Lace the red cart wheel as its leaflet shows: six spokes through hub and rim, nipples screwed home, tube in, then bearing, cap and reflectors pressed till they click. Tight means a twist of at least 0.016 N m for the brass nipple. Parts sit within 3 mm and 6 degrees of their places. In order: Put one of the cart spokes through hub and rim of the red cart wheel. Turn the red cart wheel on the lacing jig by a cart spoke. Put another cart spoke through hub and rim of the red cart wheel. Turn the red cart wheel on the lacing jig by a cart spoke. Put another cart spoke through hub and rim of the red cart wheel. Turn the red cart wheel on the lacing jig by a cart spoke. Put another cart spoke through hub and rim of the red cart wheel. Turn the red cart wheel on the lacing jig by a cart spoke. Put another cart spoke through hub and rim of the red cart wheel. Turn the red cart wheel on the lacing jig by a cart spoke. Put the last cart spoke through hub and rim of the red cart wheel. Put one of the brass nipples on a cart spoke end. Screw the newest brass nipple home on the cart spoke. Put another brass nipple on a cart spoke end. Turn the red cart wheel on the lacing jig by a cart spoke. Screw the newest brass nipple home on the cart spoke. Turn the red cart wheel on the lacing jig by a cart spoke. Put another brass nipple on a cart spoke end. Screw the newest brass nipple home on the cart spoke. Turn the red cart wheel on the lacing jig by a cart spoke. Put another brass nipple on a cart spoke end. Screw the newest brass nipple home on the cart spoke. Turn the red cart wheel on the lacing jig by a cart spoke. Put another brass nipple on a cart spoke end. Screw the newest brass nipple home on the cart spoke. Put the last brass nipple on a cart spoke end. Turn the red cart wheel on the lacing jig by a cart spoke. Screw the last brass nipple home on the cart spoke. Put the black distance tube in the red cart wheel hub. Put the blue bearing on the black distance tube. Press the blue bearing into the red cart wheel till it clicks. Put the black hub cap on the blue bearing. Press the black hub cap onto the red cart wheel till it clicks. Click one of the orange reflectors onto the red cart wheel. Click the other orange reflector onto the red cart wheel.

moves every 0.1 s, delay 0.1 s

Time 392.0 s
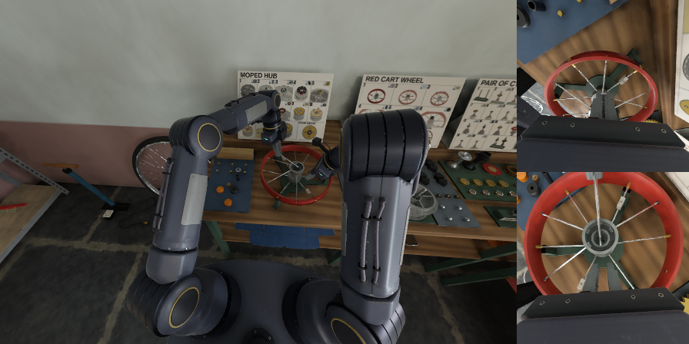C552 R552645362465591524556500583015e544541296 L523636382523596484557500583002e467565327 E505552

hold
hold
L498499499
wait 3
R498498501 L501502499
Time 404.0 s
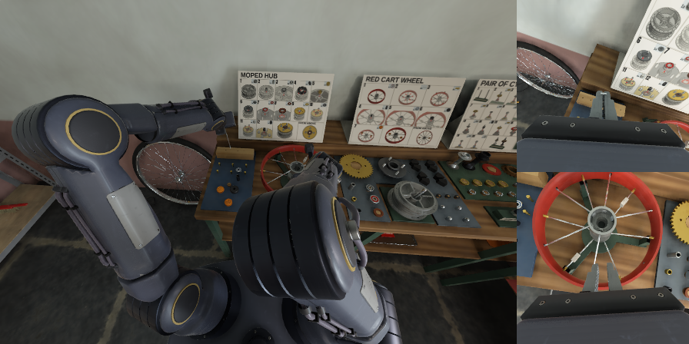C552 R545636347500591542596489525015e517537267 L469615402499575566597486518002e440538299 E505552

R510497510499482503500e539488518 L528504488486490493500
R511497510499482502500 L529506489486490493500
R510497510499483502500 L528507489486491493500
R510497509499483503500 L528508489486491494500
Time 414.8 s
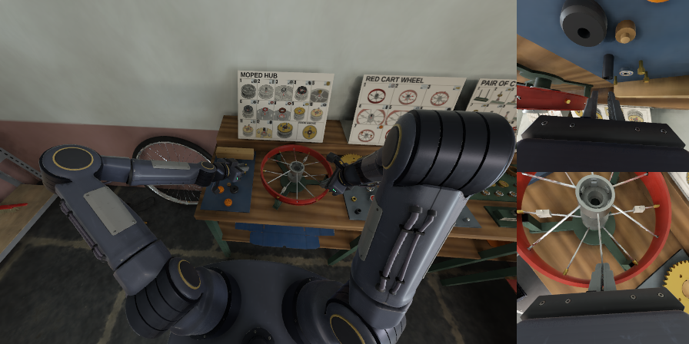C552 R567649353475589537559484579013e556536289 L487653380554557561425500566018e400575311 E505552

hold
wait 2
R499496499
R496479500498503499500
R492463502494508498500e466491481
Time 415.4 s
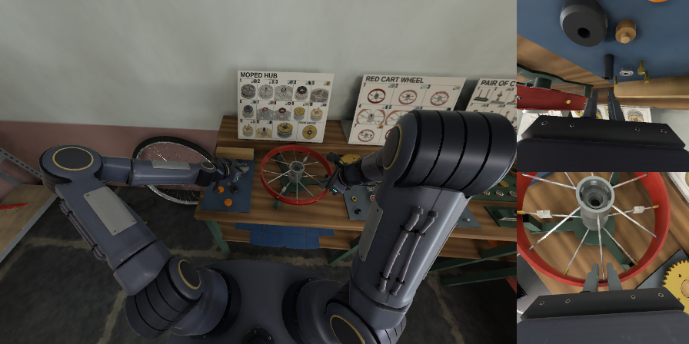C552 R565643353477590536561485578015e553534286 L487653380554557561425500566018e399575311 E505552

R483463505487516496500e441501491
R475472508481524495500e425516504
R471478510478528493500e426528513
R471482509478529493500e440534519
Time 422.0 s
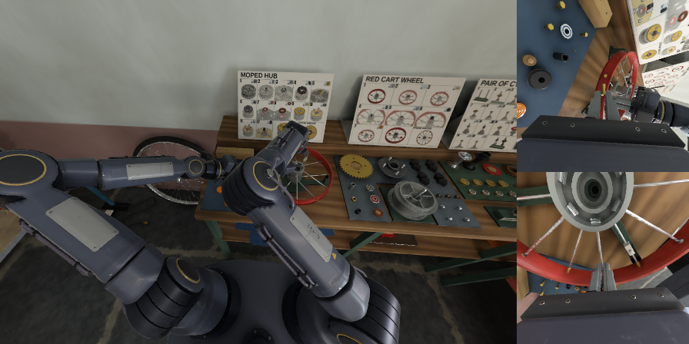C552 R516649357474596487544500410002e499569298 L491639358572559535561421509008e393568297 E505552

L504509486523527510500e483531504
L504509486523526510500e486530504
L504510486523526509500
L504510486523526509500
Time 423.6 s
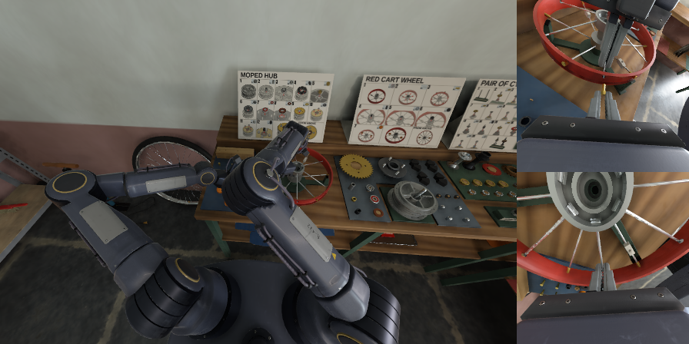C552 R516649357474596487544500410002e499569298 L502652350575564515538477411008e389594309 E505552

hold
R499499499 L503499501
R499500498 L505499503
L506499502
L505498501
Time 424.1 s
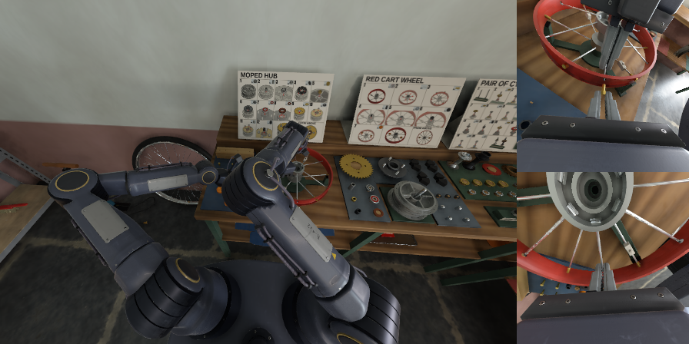C552 R516649357474596487544500410002e499569297 L503652351575564515538476411008e391594310 E505552

R499499498500500501500 L504498501
L504498501
L504499500
L504499500
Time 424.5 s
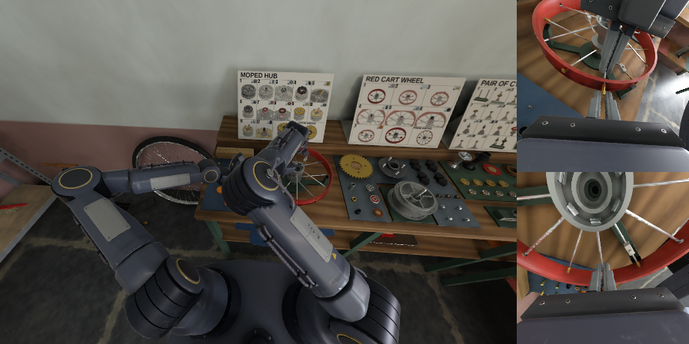C552 R516649357473595487544500410002e499569297 L505652352575564515538477411008e392593312 E505552

L504498501
L505498501
L505498501
L504498501
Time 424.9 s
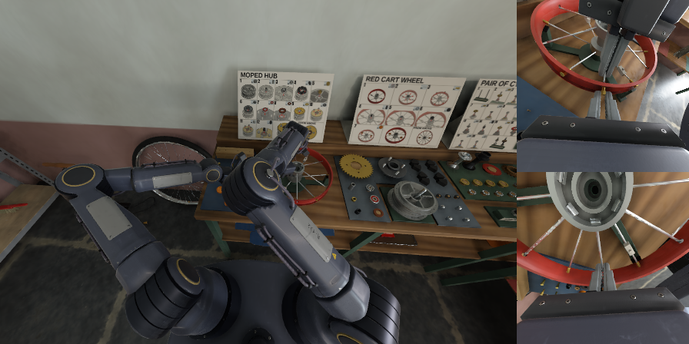C552 R516649357473596487544500410002e499569297 L506651352575564515538477411008e393592313 E505552

L503498501
L503499500
R499500498
L502499500
hold
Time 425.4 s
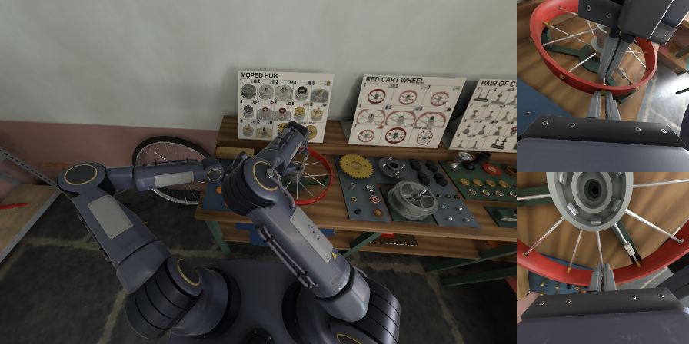C552 R516648357474596487544500410002e499569297 L507651353575564515538477411008e394592314 E505552

hold
L501499499501500500515
L501499498502500500505
L501500498506498503500
L500500499510497506500
L501502499510497506500e524454500
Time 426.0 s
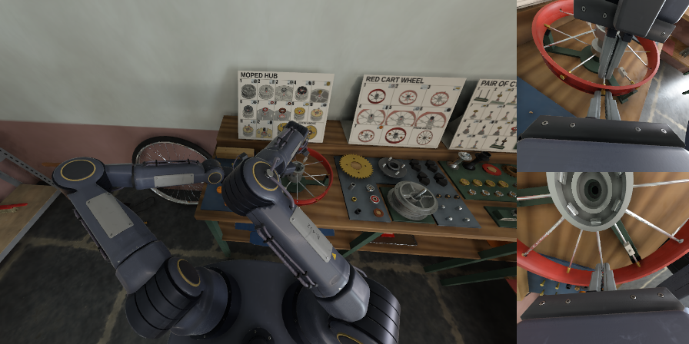C552 R516649357474596487544500410002e499569297 L507651353571566524542488410020e398581313 E505552

L501503498508498503496
L501504496505499503500
L501504496504500503500e511490502
L501502498505499502496e505498503
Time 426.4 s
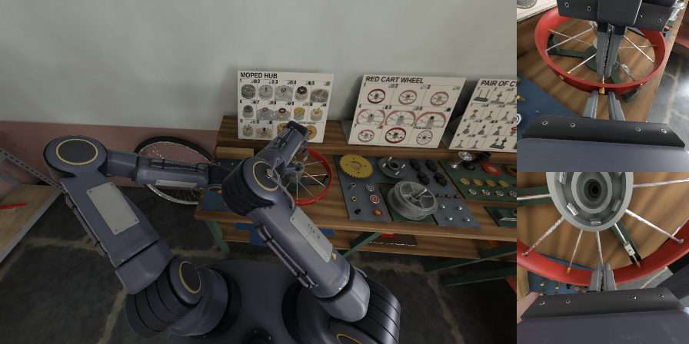C552 R515648357474596487544500410002e499569297 L507653352568567531543497410018e406570313 E505552

L501492498504499501500e508485496
L500483499e515471488
L499486501e516472489
L499494504e511485496
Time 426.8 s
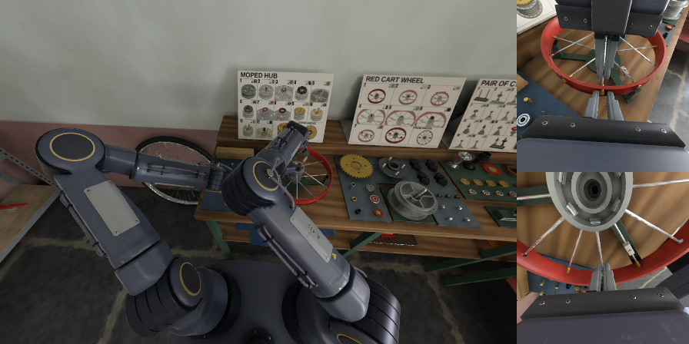C552 R515648357473595487544500410002e499569298 L507648353567566533544500410014e410561310 E505552

L498507505
L500517502
L502514497
L503503493500500500503
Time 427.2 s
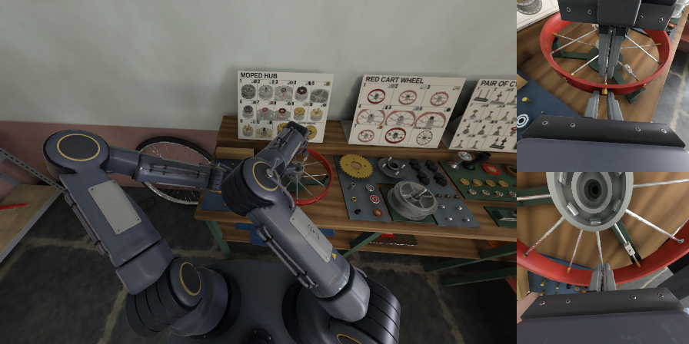C552 R516649357474596487544500410002e499569297 L507654353567566533544500410014e407569314 E505552

L503490493
L501482497
L500485500
L498495504500500500503
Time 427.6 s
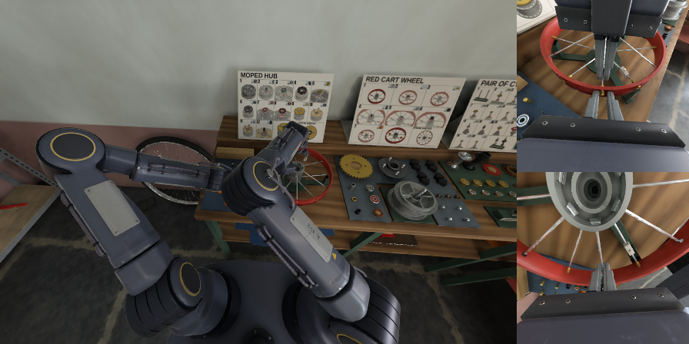C552 R515649357474596487544500410002e499569298 L507649353567566533544500410018e410561310 E505552

L498508505500500500496
L500516502
L502513496
L503503493501500500505
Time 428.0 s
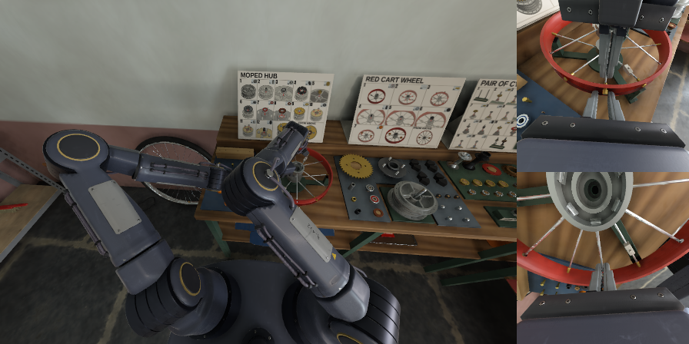C552 R516649357474596487544500410002e499569297 L507653353567566533544500410013e407569314 E505552

L502491494
L501483496500500500515
L500485500
L499494503
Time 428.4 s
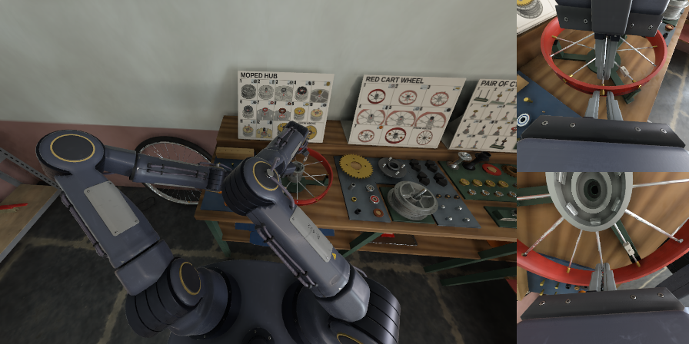C552 R515649357474596487544500410002e499569298 L507648353567566533544500410013e410562311 E505552

L498507504
L500517502500500500503
L502514497500500500496
L504504493500500500496
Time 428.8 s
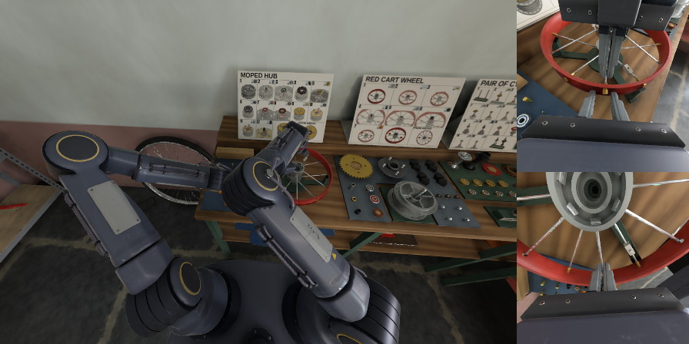C552 R516649357474596487544500410002e499569297 L507654353567566533544500410028e407570314 E505552

L503490494
L500482497500500500496
L499485501500500500496
L498495504
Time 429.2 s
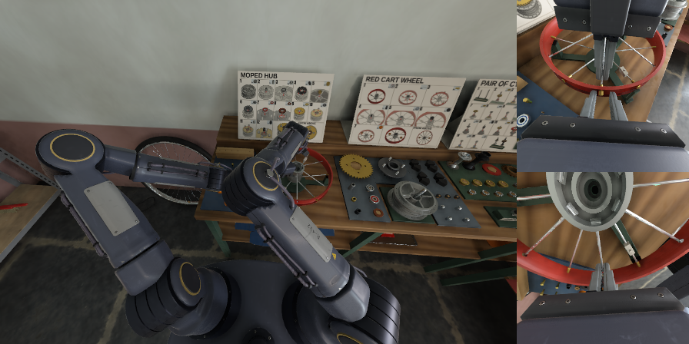C552 R515649357474596487544500410002e499569298 L507648353567566533544500410020e410561310 E505552

L498508504500500500496
L500517502
L502514497500500500496
L504503493
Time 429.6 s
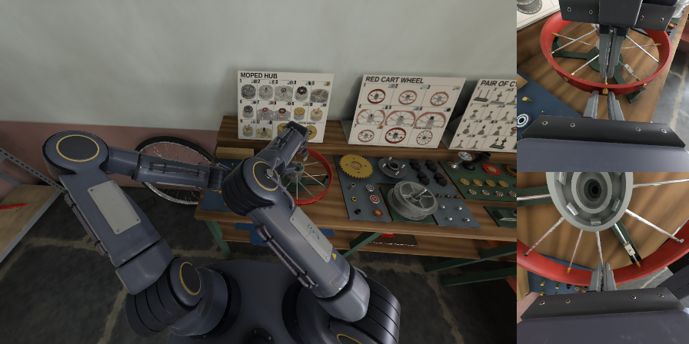C552 R516649357474596487544500410002e499569297 L507654353567566532544499410013e407570314 E505552

L503490493501500500500
L501482496
L500484500
L499494504
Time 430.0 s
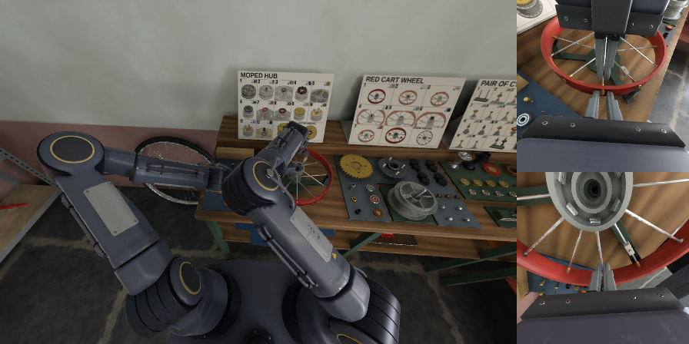C552 R515649357473596487544500410002e499569298 L507648353567566533544500410013e409563311 E505552

L499508504
L501517501
L502513497
L503503494
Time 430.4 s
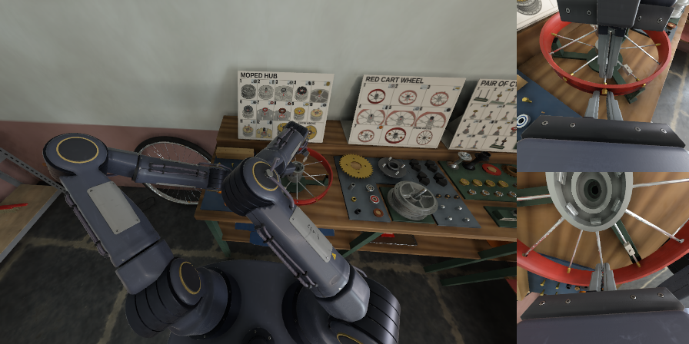C552 R516649357474596487544500410002e499569297 L507653353567566533544500410013e405571314 E505552

L502490494
L501482496
L500485500
L499495503
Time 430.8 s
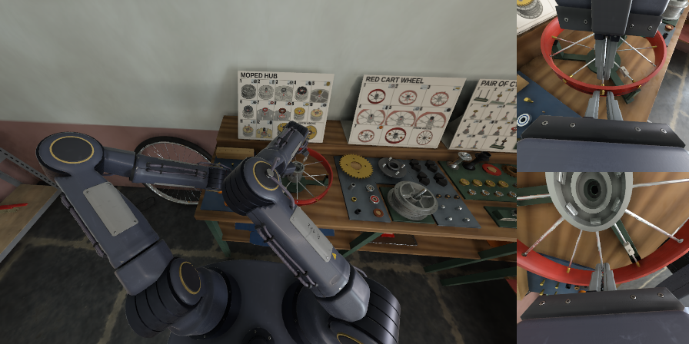C552 R515649357473595487544500410002e499569298 L507648353567566533544500410013e408564311 E505552

L498508504
L500517502
L502514497
L503503494
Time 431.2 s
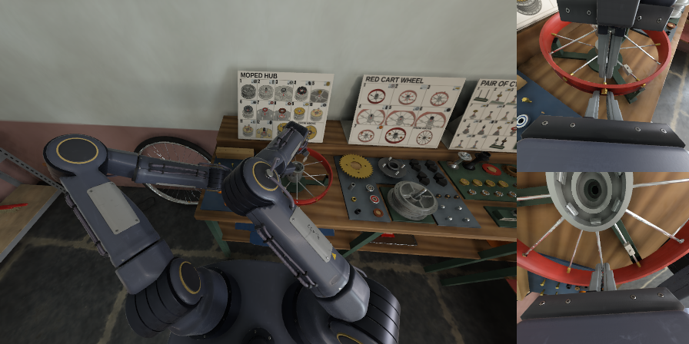C552 R516649357474596487544500410002e499569297 L507654353567566533544500410013e405572314 E505552

L503490494
L501482496
L500485499
L498494503
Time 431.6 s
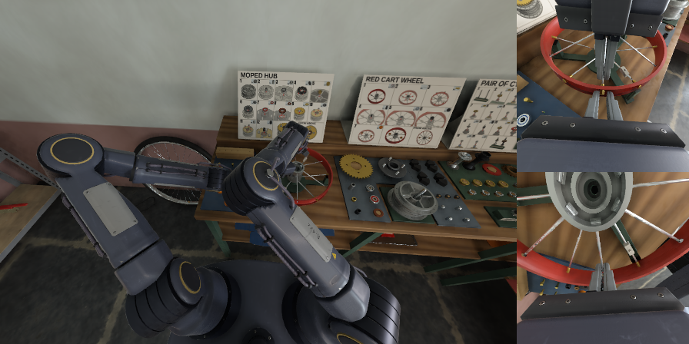C552 R515649357473596487544500410002e499569298 L507648353567566533544500410013e407565311 E505552

L498508505
L501517502
L502513497
L503504494
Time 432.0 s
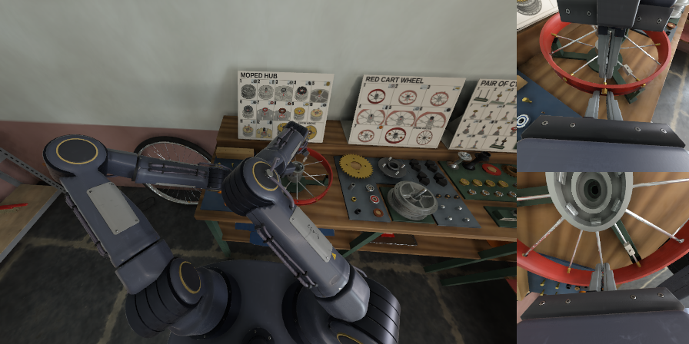C552 R516649357474596487544500410002e499569297 L507653353567566533544500410013e405572314 E505552

L503491494
L501482496
L500484500
L499494503
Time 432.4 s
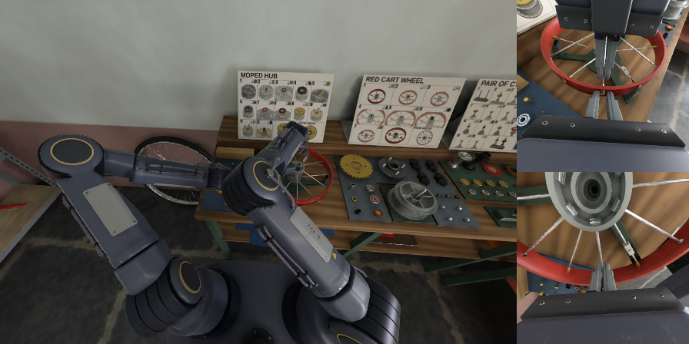C552 R515649357473595487544500410002e499569298 L507649352567566533544500410013e407565311 E505552

L498508505
L500516502
L501511499
L502501497
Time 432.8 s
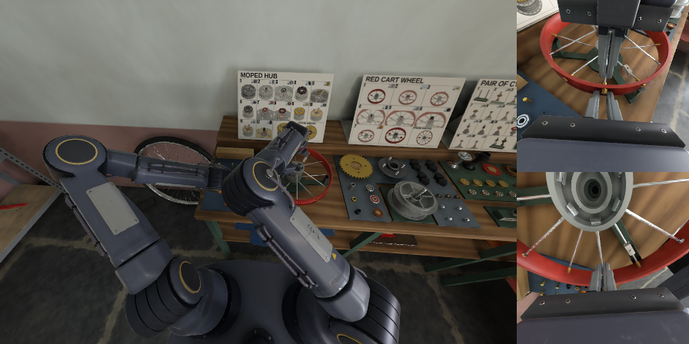C552 R516649357474596487544500410002e499569297 L507653353568566533544500410013e405572314 E505552

L502497496
hold
hold
hold
L501502497
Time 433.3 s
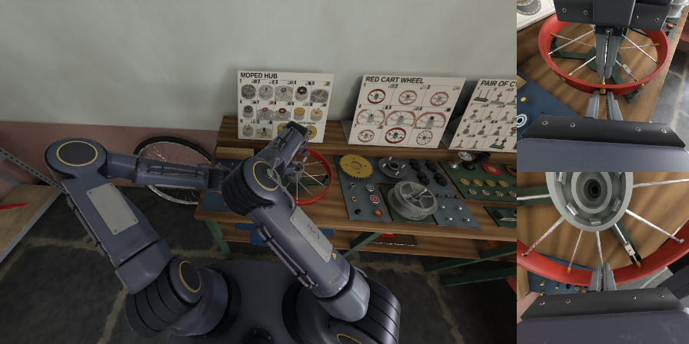C552 R515649357474596487544500410002e499569297 L507652353567566533544500410013e404572314 E505552

L502503496
L501493496
L500483497
L500486500
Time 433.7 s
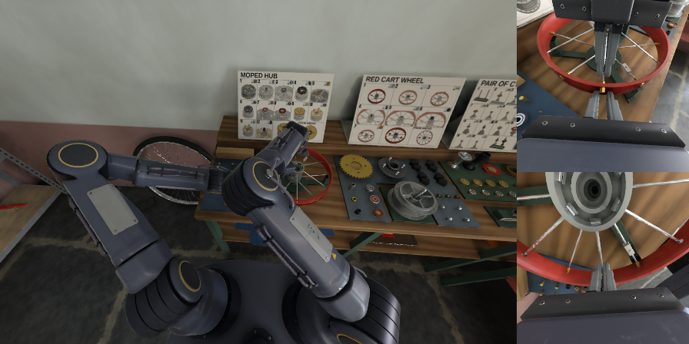C552 R516649357474595486544500410002e499569297 L507651352567566533544500410013e405568312 E505552

L499496504
L499509504
L501516501
L502513497
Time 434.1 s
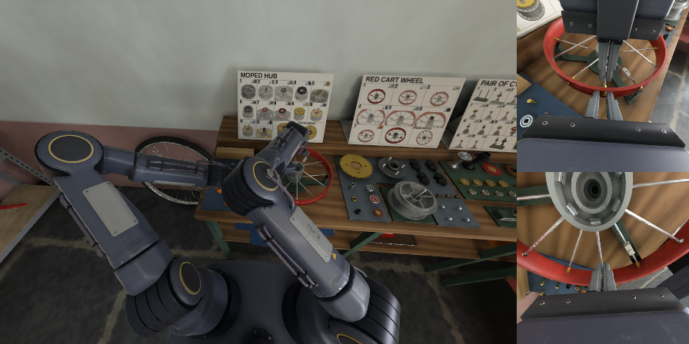C552 R515649357474596487544500410002e499569298 L507651353567566533544500410013e405571314 E505552

L503503494
L502489494
L500482497
L500485500
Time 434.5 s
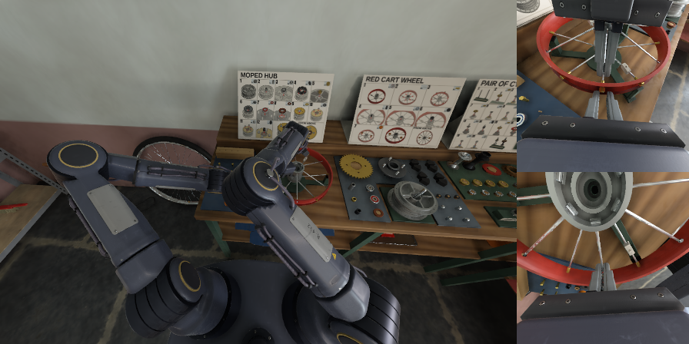C552 R516649357473595486544500410002e499569297 L507651352567566533544500410013e405569312 E505552

L499496503
L499509504
L501517501
L502513497
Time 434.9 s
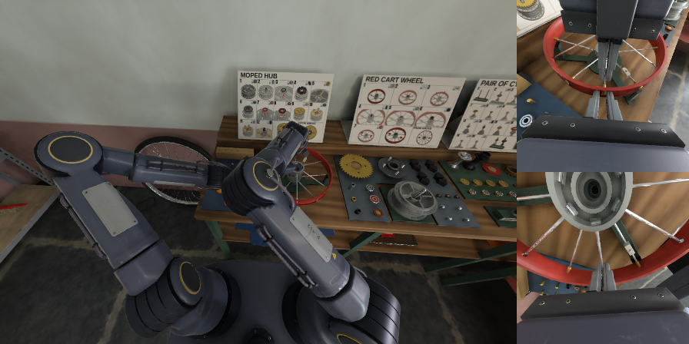C552 R515649357474596487544500410002e499569298 L507652353567566533544500410013e404572314 E505552

L503502494
L502489494
L500482497
L500485500
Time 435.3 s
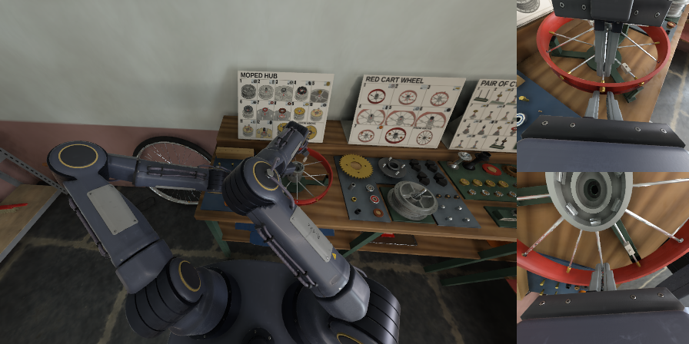C552 R516649357473595486544499410002e499569297 L507651352567566533544500410013e405569312 E505552

L499496504
L499509504
L501517501
L502513497
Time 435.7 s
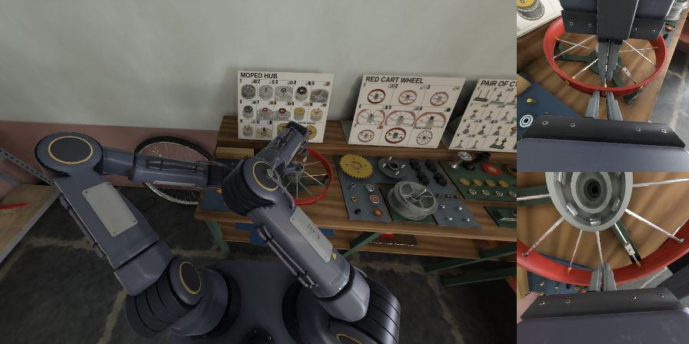C552 R515649357474596487544500410002e499569297 L507651353567566533544500410013e404572314 E505552

L503502494
L502489494
L500482497
L500485500
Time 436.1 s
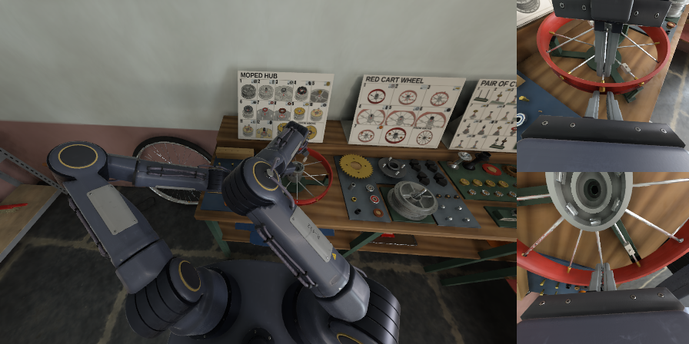C552 R516649357474596487544500410002e499569297 L507650352567566533544500410013e404570312 E505552

L499496504
L499509504
L501517501
L502513497
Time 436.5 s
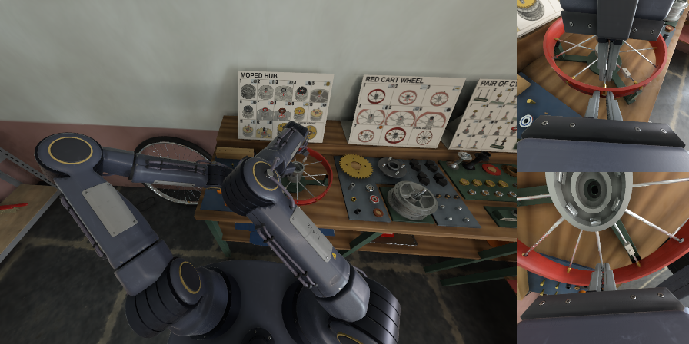C552 R515649357474596487544500410002e499569297 L507652353567566533544500410013e404572314 E505552

L503502494
L502489494
L500483497
L500486500e515469490
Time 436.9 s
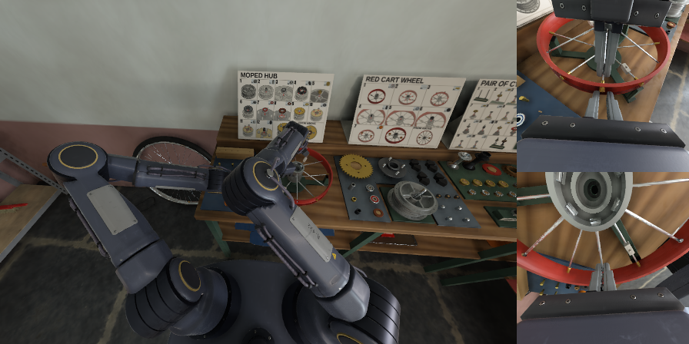C552 R516649357473595486544499410002e499569297 L507651352567566533544500410013e404570312 E505552

L498495503e512480495
L498508504e499509505
L500517502
L502514497
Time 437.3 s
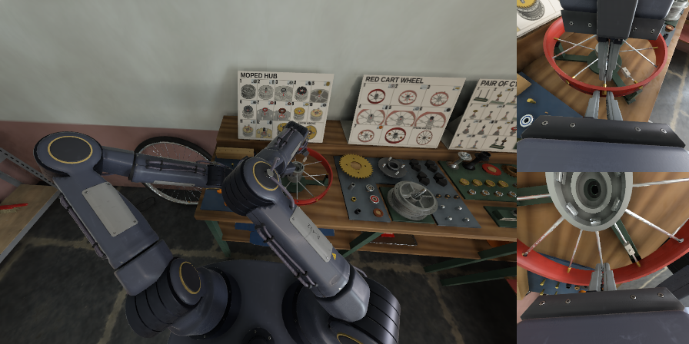C552 R516649357474596487544500410002e499569298 L506652353567566533544500410013e404571313 E505552

L504503494
L503489494
L501482497
L500484501
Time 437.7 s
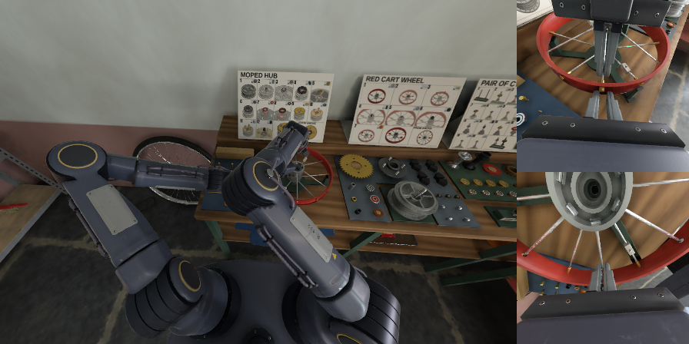C552 R516648357473595486544500410002e499569297 L507650352567567533544500410013e405569312 E505552

L499493503
L499508504
L501518500499500500500
L503515492495502500500e520488507
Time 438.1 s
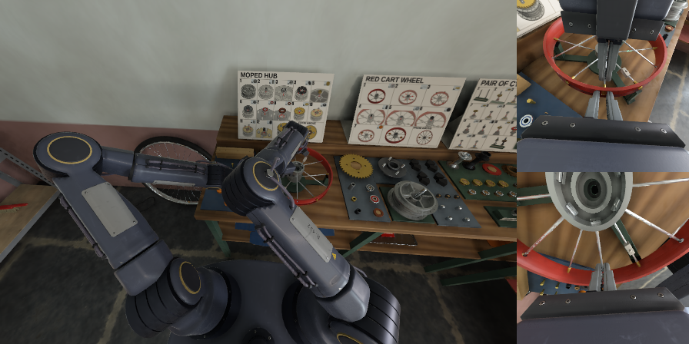C552 R515649357474596487544500410002e499569297 L506651353567566533544500410013e404571313 E505552

L502497495496502498500e547446492
L500487501499499498500e537454488
L500491502e515483494
L501495500501500499497e503496499
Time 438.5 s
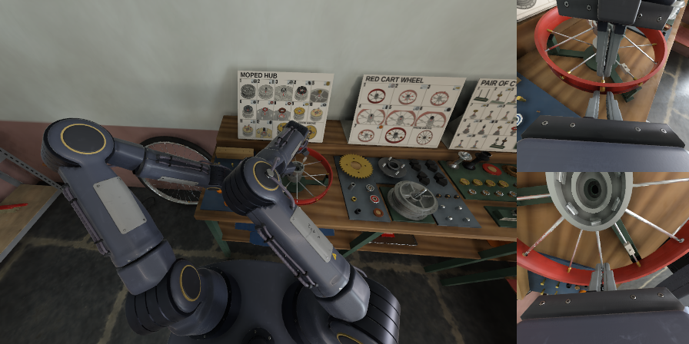C552 R515649357473596487544500410002e498569297 L507651352569566529543495410013e417556311 E505552

L500500499500500500497e500501500
L500500499500500500506e500501501
Le500501501
L501500498500500500497
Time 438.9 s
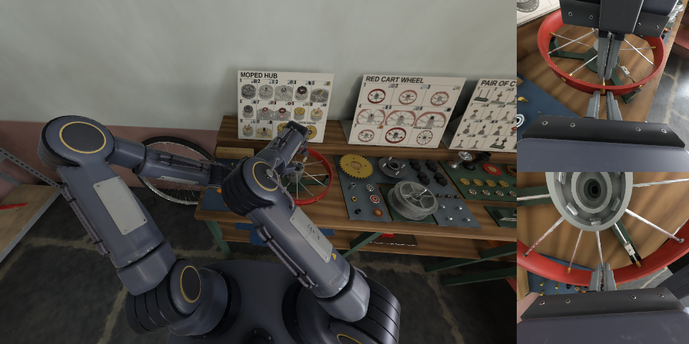C552 R515649357474596487544500410002e499569297 L507651353569566529543495410009e418556311 E505552

hold
hold
hold
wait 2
L502504495500501502500e489513505
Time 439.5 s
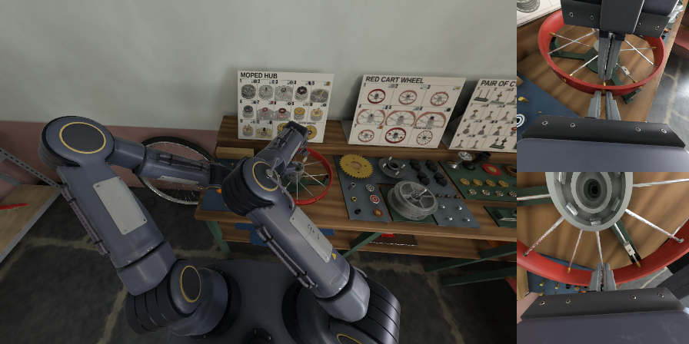C552 R515649357474596487544500410002e499569297 L507651353569566529543495410008e417556311 E505552

L502503496503500503500e465540509
L500501498506499503500e458550508
L500499499507498503500
L500499499507498503500
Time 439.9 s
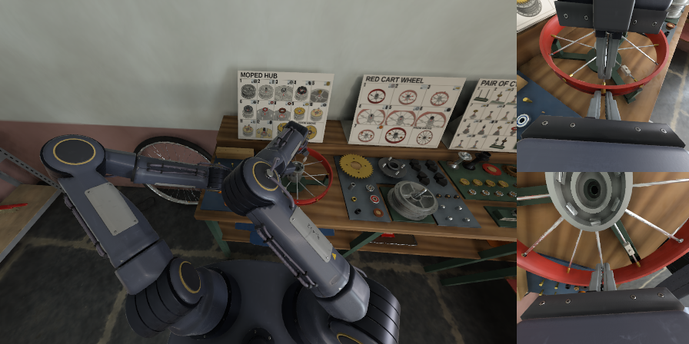C552 R516648357474596486545500410002e499569297 L507651353565567537545505411008e403573313 E505552

L500500499508498503500
L500500499512497506500
L500500499516496508500
L500499499517496508500
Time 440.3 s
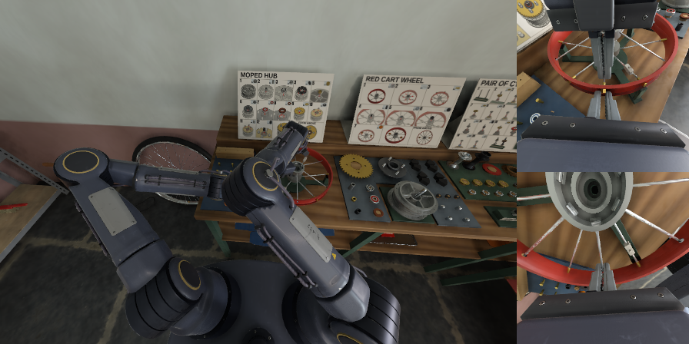C552 R515649357474596487545500410002e499569297 L507651353558564550548522415009e400584317 E505552

L500499500515496507500
L501499499509498504500
hold
L502501501
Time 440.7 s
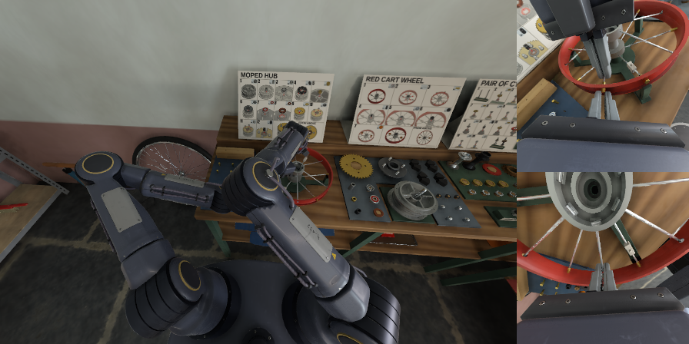C552 R516649357474596487544500410002e499569298 L506650353552560561549537421003e402589321 E505552

L502502501500500501497
hold
hold
L503502501499500500514
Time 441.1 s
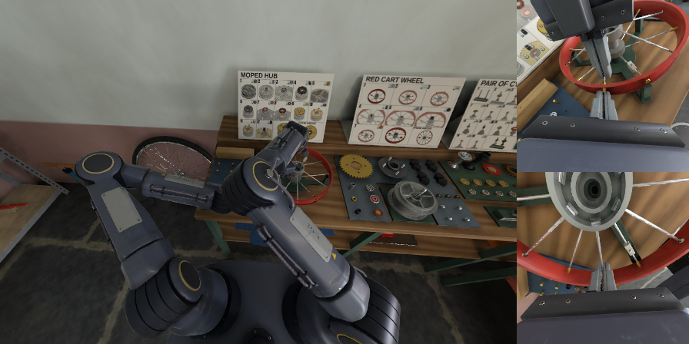C552 R516649357474596487544500410002e499569298 L506650353552560561549538421000e402589321 E505552

L503502501499500500513
hold
hold
hold
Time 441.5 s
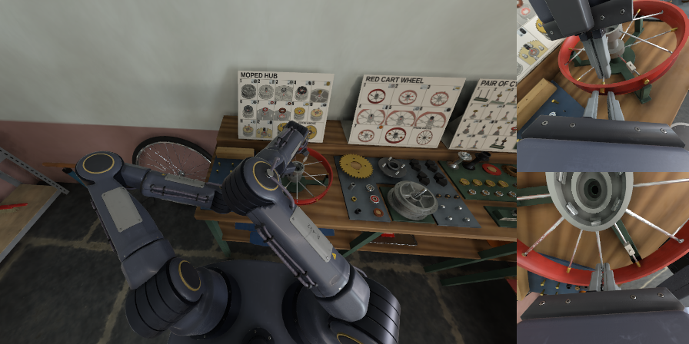C552 R515648357474596487544500410002e499569297 L507651353552560561549537421014e403589321 E505552

hold
L500500498499501500500
L500500498493502497500
L501501499487504494500
